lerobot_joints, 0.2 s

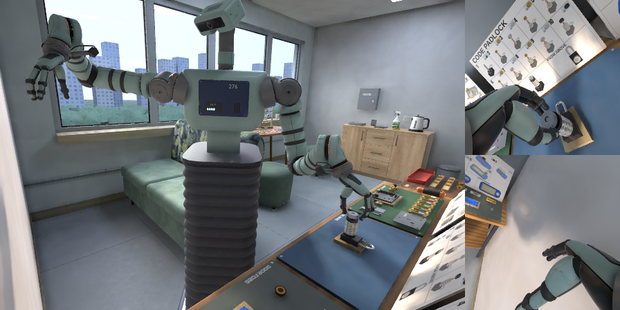R joints -22 93 47 118 117 -91 53, 358 -431 399, 0 0 -100, 100 0 0, 81, tips 13 -10 103, 18 89 104, 3 90 105. L joints -1 14 10 124 30 -122 88, 355 401 99, 1 -2 -100, -54 -84 1, 32, tips 13 -17 105, 20 -61 105, 6 -61 106. Torso joints 365. Base. Camera 989 58 421, -97 -2 -25, -3 100 4
{"right_j1.pos": -21.8, "right_j2.pos": 93.3, "right_j3.pos": 47.3, "right_j4.pos": 118.4, "right_j5.pos": 116.9, "right_j6.pos": -90.9, "right_j7.pos": 53.3, "right_grip.pos": 100, "right_thumb_x.pos": 12.6, "right_thumb_y.pos": -10.3, "right_thumb_z.pos": 103.3, "right_index_x.pos": 17.8, "right_index_y.pos": 89.0, "right_index_z.pos": 104.3, "right_middle_x.pos": 3.4, "right_middle_y.pos": 89.6, "right_middle_z.pos": 105.3, "left_j1.pos": -0.8, "left_j2.pos": 14.3, "left_j3.pos": 10.1, "left_j4.pos": 123.7, "left_j5.pos": 30.0, "left_j6.pos": -122.4, "left_j7.pos": 88.4, "left_grip.pos": 40, "left_thumb_x.pos": 12.6, "left_thumb_y.pos": -16.7, "left_thumb_z.pos": 104.6, "left_index_x.pos": 20.3, "left_index_y.pos": -61.4, "left_index_z.pos": 105.3, "left_middle_x.pos": 5.8, "left_middle_y.pos": -61.3, "left_middle_z.pos": 105.6, "t1.pos": 364.6, "forward.pos": 0.0, "left.pos": 0.0, "turn_left.pos": 0.0}

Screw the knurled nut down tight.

{"right_j1.pos": -21.8, "right_j2.pos": 93.3, "right_j3.pos": 47.3, "right_j4.pos": 118.4, "right_j5.pos": 117.0, "right_j6.pos": -90.9, "right_j7.pos": 53.3, "right_grip.pos": 100, "right_thumb_x.pos": 12.6, "right_thumb_y.pos": -10.3, "right_thumb_z.pos": 103.3, "right_index_x.pos": 17.8, "right_index_y.pos": 89.0, "right_index_z.pos": 104.3, "right_middle_x.pos": 3.4, "right_middle_y.pos": 89.6, "right_middle_z.pos": 105.3, "left_j1.pos": 6.5, "left_j2.pos": 4.7, "left_j3.pos": 12.2, "left_j4.pos": 118.2, "left_j5.pos": 18.7, "left_j6.pos": -135.6, "left_j7.pos": 106.1, "left_grip.pos": 40, "left_thumb_x.pos": 12.6, "left_thumb_y.pos": -15.9, "left_thumb_z.pos": 104.6, "left_index_x.pos": 20.3, "left_index_y.pos": -61.4, "left_index_z.pos": 105.3, "left_middle_x.pos": 5.8, "left_middle_y.pos": -61.3, "left_middle_z.pos": 105.6, "t1.pos": 364.7, "forward.pos": 0.0, "left.pos": -0.1, "turn_left.pos": 0.0}
